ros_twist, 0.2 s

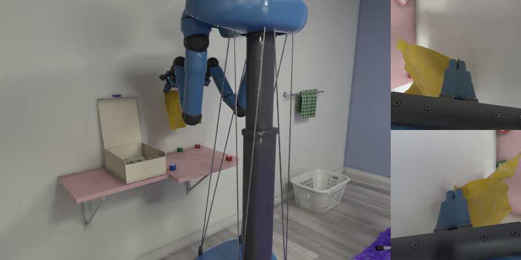R 503 -90 444, 72 0 -69, -69 0 -72, 2. L 502 143 444, 71 0 -70, 70 0 71, 2. Base. Camera -950 1022 556, 78 -59 -21, -61 -80 -1

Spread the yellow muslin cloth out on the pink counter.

right_twist: {linear: {x: 0.000, y: 0.000, z: 0.000}, angular: {x: 0.00, y: 0.00, z: 0.00}}
right_gripper: {position: 0.000}
left_twist: {linear: {x: 0.000, y: 0.000, z: 0.000}, angular: {x: 0.00, y: 0.00, z: 0.00}}
left_gripper: {position: 0.000}
cmd_vel: {linear: {x: 0.000, y: 0.000}, angular: {z: 0.00}}
